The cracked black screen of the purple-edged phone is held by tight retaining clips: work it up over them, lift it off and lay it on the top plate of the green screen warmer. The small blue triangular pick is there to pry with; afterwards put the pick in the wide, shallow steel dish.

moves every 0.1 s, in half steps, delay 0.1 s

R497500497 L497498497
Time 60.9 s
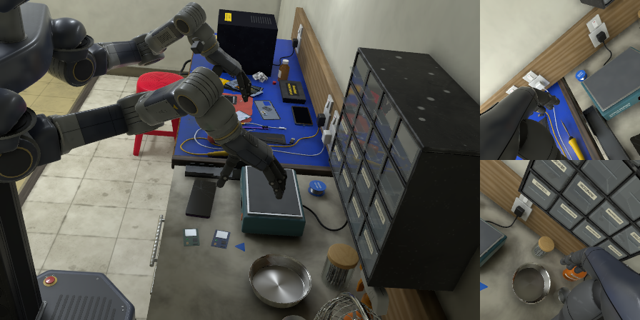C534 R521637438500600500600500502096t515488623i521606624m504606625r487607622l472604602e456627485 L506642549500600500400500498096t515512623i521394624m504394625r487393622l472396602e439634601

Rm500498500
Ri498500500m500481499r500489501l500498501
R499498499i496500500m500456485r500458494l502476507 L499498499
Ri495500500m502445462r502437467l506446496
Rm502458456r503449447l507439468
Ri498500500m502482468r502476456l505461455
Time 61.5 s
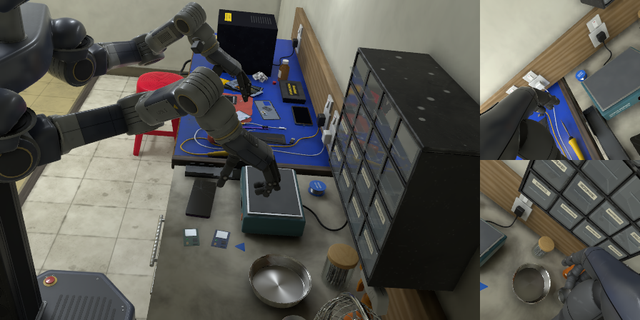C534 R521637438500600500600500502073t515488623i516605624m505548591r489543591l477550598e456627485 L506642549500600500400500498096t515512623i521394624m504394625r487393622l472396602e439634601

Rr501496479l501489465
Rm500499494l500501483
Rm500500496r500500498
Rr500501496l501500497
Li501500500r500511501l500502501
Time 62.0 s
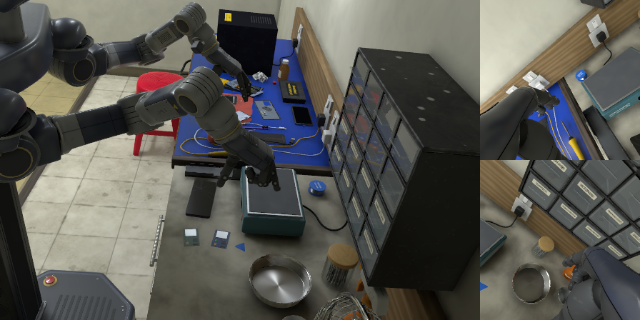C534 R521637438500600500600500502072t515488623i516605624m506544575r490540569l479539560e456627485 L506642549500600500400500498096t515512623i521394624m504394625r487393622l472396602e440634601

Rr500500498 Li502500500m501500500r500542494l502524507
Rr500500499 Li502500500m502500500r502564467l506554496
Lr503551448l507561468
Lr502522455l504538454
Li501500500r501503476l502512463
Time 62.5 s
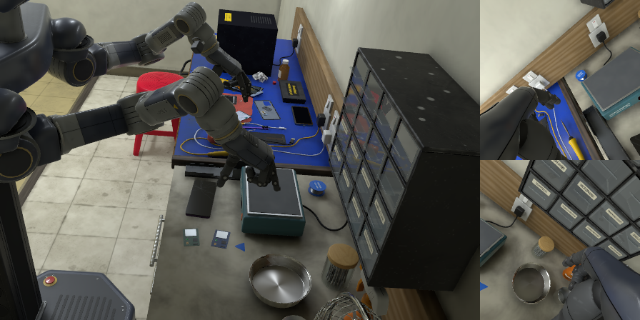C534 R521637438500600500600500502072t515488623i516605624m506544575r490540566l479539560e456627485 L506642549500600500400500498096t515512623i523394624m506394625r490460575l478462577e439634601

Ll500500483
Rt500501500i500499500 Lt500499500i500502500m500501500r500501496l501500495
R496508502t500509501i500491501 L496504493t500495501i500508501m500505500r500500498l500500498
R496520507499500501500t500511501i500488501 L494514483
R493538519496500502500t500515501i500484501 L492528470500502500500t500493501m500505500
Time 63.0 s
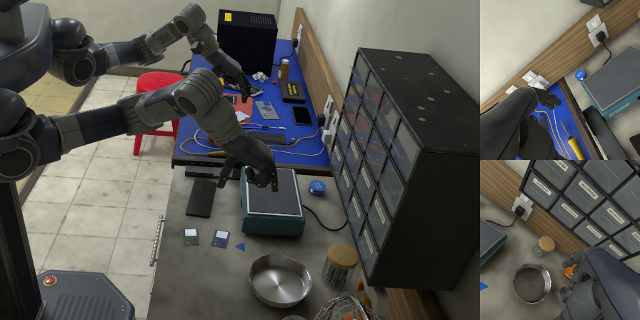C534 R521639439499600499600501502060t515495624i516597625m506544575r490540566l479539560e455629486 L506644548500600500400500498094t515508624i524401625m506398625r490460566l478461560e440635601

R494558530494500503500t500513500i500486500 L489544456t500497501m501500500
R492572537494500503500t500513500i500487500 L485554447500504500500t500492502i500504501m500504501r500500499l501499499
R491576538493500504500t500513500i500487500e457556522 L485558444t500499500i500501500m500503500r499500500l501500500
R490578540493500504500t500513500i500487500e454554519 L485560441501502499500t500493501i500503501m500504500r500500499l500500499
R490578540493498504500t500511500i500488500e455554515 L485560441501504499500t500487501i500506501m500506500r500500497l500500498
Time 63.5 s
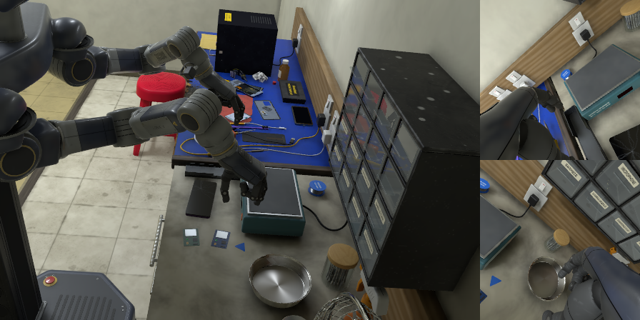C534 R519658449496600493600504502029t515515624i516575625m506544575r490540566l479539560e445644492 L502659535500600501400500501083t515502625i524404626m506402625r490460566l479461559e443642597

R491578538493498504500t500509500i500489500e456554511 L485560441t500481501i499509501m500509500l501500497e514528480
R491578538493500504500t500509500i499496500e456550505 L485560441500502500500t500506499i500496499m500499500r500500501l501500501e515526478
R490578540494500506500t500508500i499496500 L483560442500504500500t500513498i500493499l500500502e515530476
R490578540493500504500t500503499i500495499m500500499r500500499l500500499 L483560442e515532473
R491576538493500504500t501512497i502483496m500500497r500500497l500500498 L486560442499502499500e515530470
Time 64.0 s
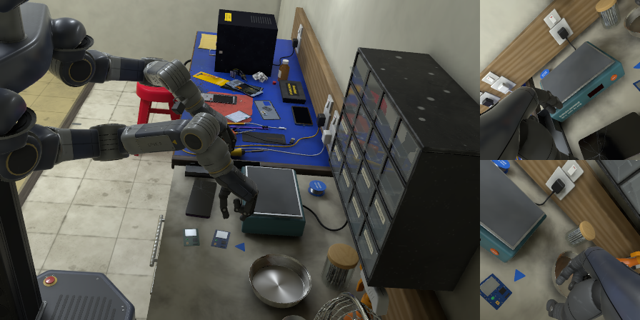C534 R517680460491599486600509502011t515528624i515565625m506544574r490540566l479539560e432658493 L498676519500600501400500504084t515502625i524403626m506403626r490460566l479461559e447650590

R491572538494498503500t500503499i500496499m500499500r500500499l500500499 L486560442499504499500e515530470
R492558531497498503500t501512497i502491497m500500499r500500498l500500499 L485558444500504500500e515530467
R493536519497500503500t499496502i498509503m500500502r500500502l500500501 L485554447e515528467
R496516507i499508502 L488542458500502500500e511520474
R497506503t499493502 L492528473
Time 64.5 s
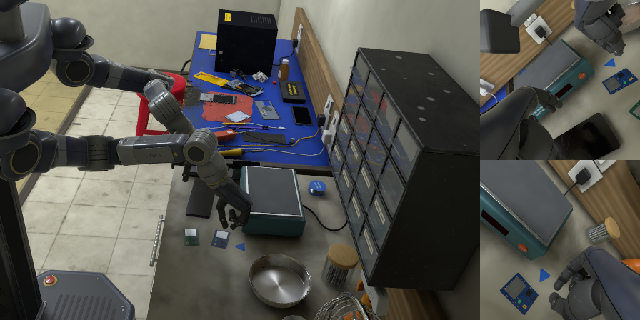C534 R515693467488598482599512502005t515532624i516561625m506544574r490540566l479539559e425664492 L495691505500600500400500507086t515504624i524403626m506403626r490460566l478461560e451658582

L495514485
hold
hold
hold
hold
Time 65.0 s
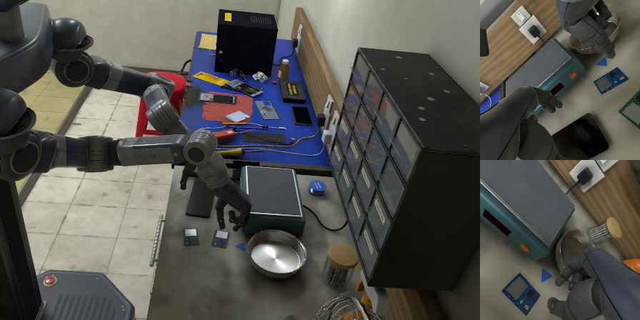C534 R515693467488598482599512502009t515530624i516564625m506544575r490540566l479539559e425664492 L495693503500600500400500507086t515504624i524403626m506403626r490460566l478461560e451659580

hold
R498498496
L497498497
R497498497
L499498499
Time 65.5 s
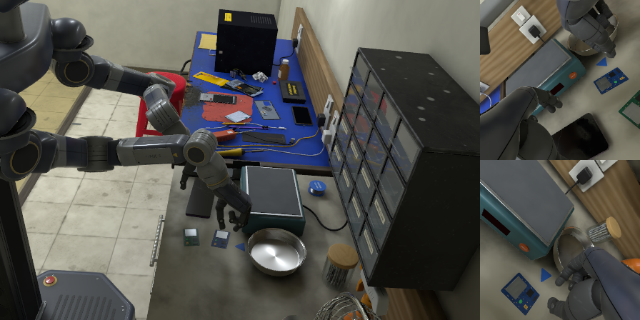C534 R515693467488598483599512502009t515530624i516564625m506544575r490540566l479539559e425664492 L494693503500600500400500507086t515504624i524403626m506403626r490460566l478461560e452659580

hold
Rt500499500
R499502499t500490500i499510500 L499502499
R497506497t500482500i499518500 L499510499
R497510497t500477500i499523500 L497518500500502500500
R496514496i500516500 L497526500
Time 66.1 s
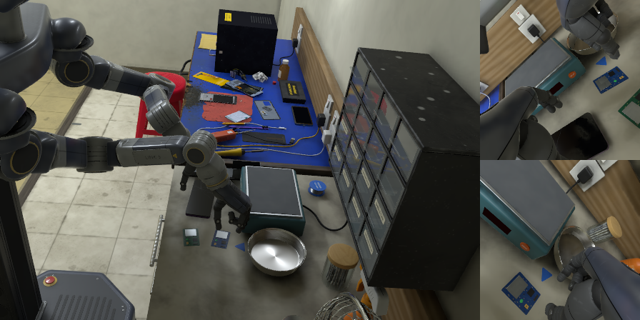C534 R515695467488598482599512502033t515514624i515581626m506544575r490540566l479539559e425665492 L494695503500600500400500508086t515504624i524403626m506403626r490460566l478461560e450660581

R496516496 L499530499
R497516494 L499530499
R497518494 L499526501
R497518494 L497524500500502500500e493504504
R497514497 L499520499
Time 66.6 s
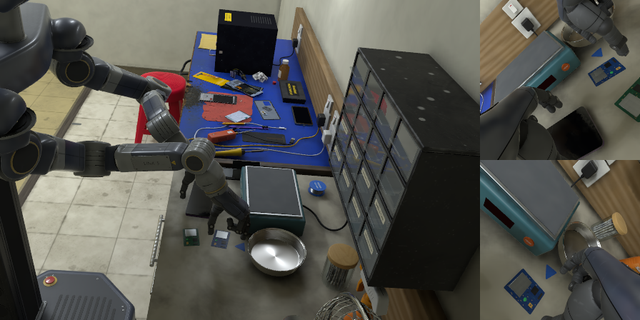C534 R515700466488598483599512502047t515504624i515589625m506544575r490540566l479539559e423668490 L494703504500600500400500509086t515504624i524403626m506403626r490460566l478461560e447663582

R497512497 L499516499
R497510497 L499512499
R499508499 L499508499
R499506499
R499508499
